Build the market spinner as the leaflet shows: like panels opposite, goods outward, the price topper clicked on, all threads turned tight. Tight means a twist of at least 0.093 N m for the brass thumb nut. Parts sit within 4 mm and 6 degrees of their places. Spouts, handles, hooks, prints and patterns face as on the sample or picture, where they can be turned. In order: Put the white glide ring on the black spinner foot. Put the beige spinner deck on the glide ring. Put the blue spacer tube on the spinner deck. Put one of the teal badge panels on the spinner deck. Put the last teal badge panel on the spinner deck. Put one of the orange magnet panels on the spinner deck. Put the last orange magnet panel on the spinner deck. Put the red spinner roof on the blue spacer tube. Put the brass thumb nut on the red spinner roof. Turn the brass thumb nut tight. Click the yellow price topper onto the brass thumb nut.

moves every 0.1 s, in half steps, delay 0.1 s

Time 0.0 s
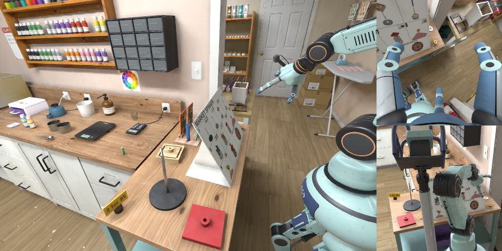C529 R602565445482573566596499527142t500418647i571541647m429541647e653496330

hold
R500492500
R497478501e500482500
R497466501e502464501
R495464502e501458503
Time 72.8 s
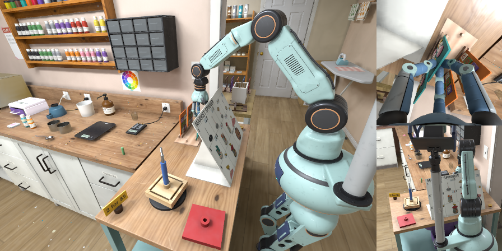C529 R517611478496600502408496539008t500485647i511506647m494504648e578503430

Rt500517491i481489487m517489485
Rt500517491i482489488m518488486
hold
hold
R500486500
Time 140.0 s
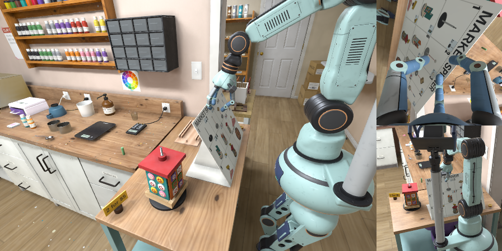C529 R533575426472596508411471536046t500469647i527516647m473516647e626480395

R569538573515476492500
R567540572516476490500
R565542571514476489500
R565544571514476489500
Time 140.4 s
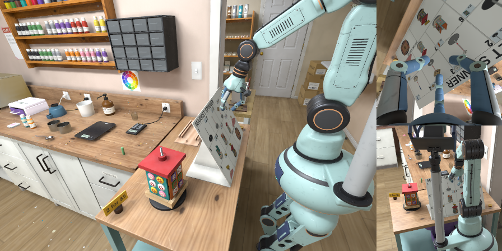C529 R548583442475596514405473516046t500469647i527516647m473516647e628480392

R566546574514474489500
R563546572513474486500
R562550574511474486500
R559552575511474486500
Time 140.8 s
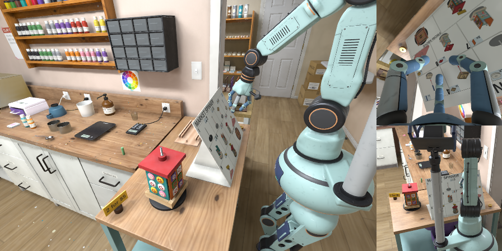C529 R563593457479596518402480494046t500469647i527516647m473516647e623480394

R557554576508474484500
R555558575502472481500
R549560574496470480500
R541562571493470481500
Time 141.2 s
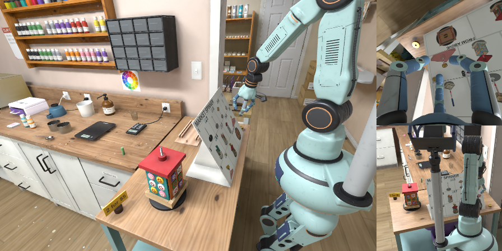C529 R576604473486597519404492473046t500469647i527516647m473516647e614482407

R537564567490470484500
R530566563487470485500
R519570558486470487500
R511572552486468489500
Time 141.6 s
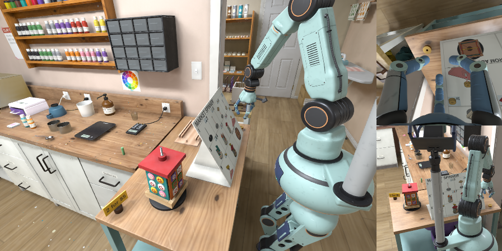C529 R584618487495599509412500453046t500469647i527516647m473516647e607489428

R504572546490470493500
R501564538495474496500
R500548527498480499500
R498530517500486500500
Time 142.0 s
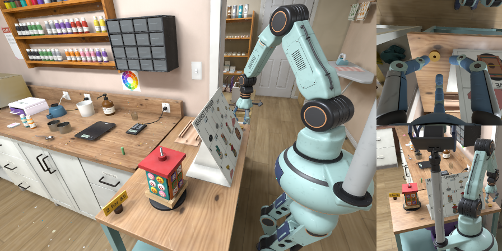C529 R586633497500600500425500434046t500469647i527516647m473516647e601501447

R498514508
hold
R500500500
hold
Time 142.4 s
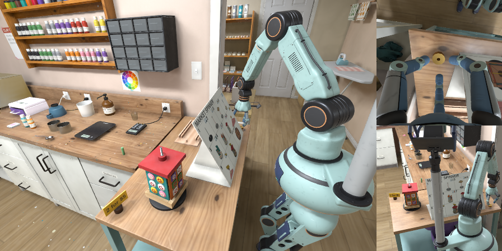C529 R586637499500600500429500430046t500469647i527516647m473516647e600504450

R500502500
R500508500
R502516501
R501528503
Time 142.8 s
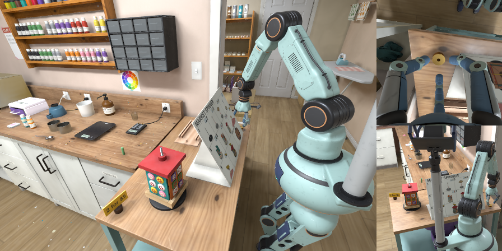C529 R586639499500600500429500430046t500469647i527516647m473516647e600504451

R501536503
R499532502
R500522500
R500510500
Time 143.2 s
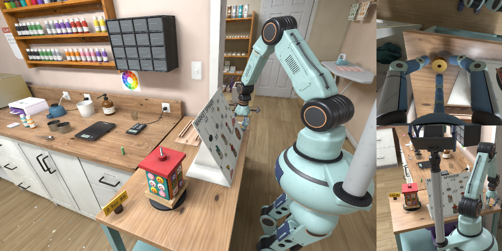C529 R586645499500600500429500430046t500469647i527516647m473516647e599508455

hold
hold
Rt500506500i496497500m504497500
hold
Rt500506500i496497500m504497500
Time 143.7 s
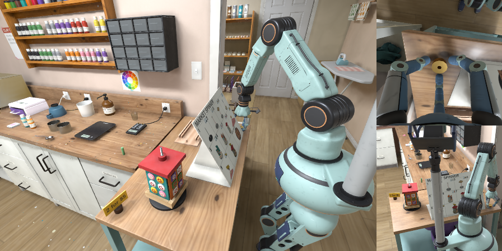C529 R586646499500600500429500430041t500472647i525514647m475515647e598509455

Rt500506500i496498500m504498500
Rt500506500i496498500m504498500
Rt500506500i496498500m504498500
Rt500501500i495497500m504498500
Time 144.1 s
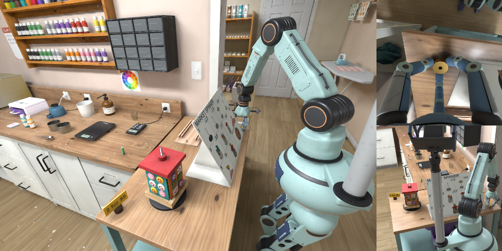C529 R586646499500600500429500430030t500479647i521512647m480512647e598509455

Rt500502499i499499499m501500499
Rt500506497i494496497m506497497
Rt500511496i489494495m511494495
Rt500513495i485491493m514492494
Rt500511495m513492494
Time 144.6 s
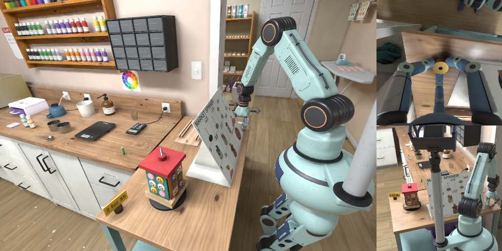C529 R586646499500600500429500430027t500481647i520512647m481511646e598509455

Rt500509496i488492494m511493495
Rt500507497i490494495m509494496
hold
hold
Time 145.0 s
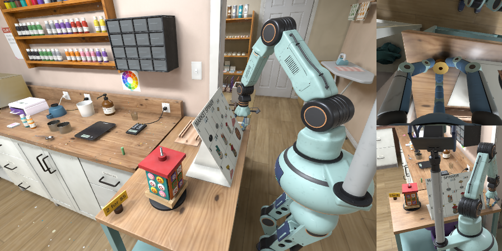C529 R586646499500600500429500430026t500481647i519512646m481511646e598509455

R500488500
R501470498
R501442494500496500500
R501418489500492500500
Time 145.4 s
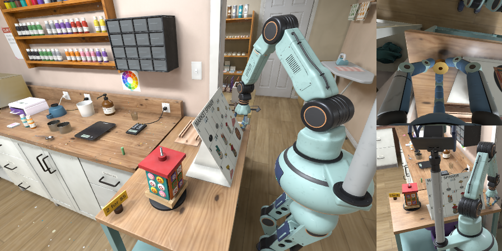C529 R586642499500600500429500429026t500481647i519512646m481511646e599507454

R499402479500488500500t500509496i489493495m511494495
R494398471500484500500t500510495i488492494m512493494
R484400459498480499500t500511495i486491493m514493493
R472404451498476499500
